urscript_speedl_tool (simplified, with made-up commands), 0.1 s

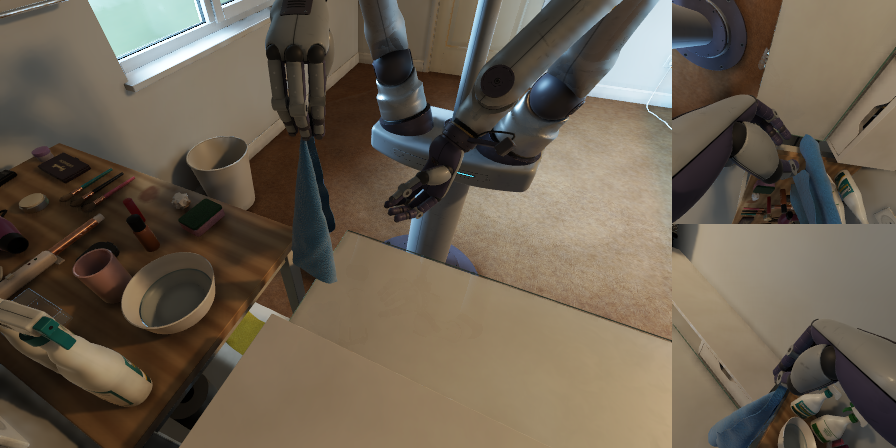R -38 218 377, -2 96 -26, -9 -26 -96, 0, tips 15 45 136, 22 52 137, 5 53 139, -12 52 134. L 96 431 449, -86 22 -47, -15 -97 -18, 34, tips 16 -26 137, 25 -77 138, 5 -77 138, -14 -78 134. Camera 1358, -3 73 69, 100 5 0

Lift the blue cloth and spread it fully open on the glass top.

right: speedl(in_tool([0.052, 0.015, 0.003, -0.02, 0.15, -0.58]), a=5)
right: rq_move(255)
right: set_thumb([0.000, 0.000, 0.000])
right: set_index([0.000, 0.000, 0.000])
right: set_middle([0.000, 0.000, 0.000])
right: set_ring([0.000, 0.000, 0.000])
left: speedl(in_tool([-0.022, -0.010, 0.008, -0.26, -0.11, -1.30]), a=5)
left: rq_move(174)
left: set_thumb([0.000, 0.000, 0.000])
left: set_index([0.000, 0.000, 0.000])
left: set_middle([0.000, 0.000, 0.000])
left: set_ring([0.000, 0.000, 0.000])
